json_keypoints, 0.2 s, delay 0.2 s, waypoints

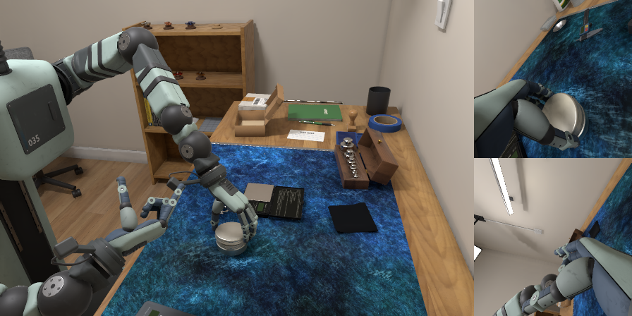R 509 -203 241, -12 81 58, 91 32 -26, 60, tips 13 -10 103, 13 88 104, 5 36 62, -9 34 55. L 602 -72 42, -3 -14 -99, -97 25 0, 68, tips 12 1 105, 17 -79 106, 4 -80 105, -11 -75 102. Camera 771 -644 562, -22 84 -49, 97 22 -5
{"right": {"points": [523.9, -300.1, 171.2, 472.9, -216.0, 250.8, 545.9, -190.5, 230.3], "thumb": [12.6, -10.2, 103.4], "index": [12.7, 88.3, 104.1], "middle": [5.3, 36.5, 62.0], "ring": [-8.6, 33.7, 55.0]}, "left": {"points": [606.0, -55.4, 160.5, 559.5, -61.0, 41.6, 644.4, -83.4, 41.9], "thumb": [12.2, 0.7, 104.9], "index": [17.3, -79.3, 105.7], "middle": [3.8, -80.3, 105.3], "ring": [-11.3, -75.4, 101.8]}}

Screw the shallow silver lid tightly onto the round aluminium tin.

{"right": {"points": [523.9, -300.9, 171.7, 473.3, -217.2, 252.1, 546.6, -191.1, 230.5], "thumb": [12.7, -10.2, 103.4], "index": [12.7, 88.6, 103.9], "middle": [5.3, 36.5, 62.1], "ring": [-8.6, 33.7, 53.6]}, "left": {"points": [603.7, -68.2, 157.6, 566.8, -64.8, 37.6, 638.0, -83.7, 37.8], "thumb": [12.9, -11.7, 105.5], "index": [16.9, -72.0, 106.4], "middle": [3.7, -76.2, 105.5], "ring": [-10.7, -74.1, 101.9]}}
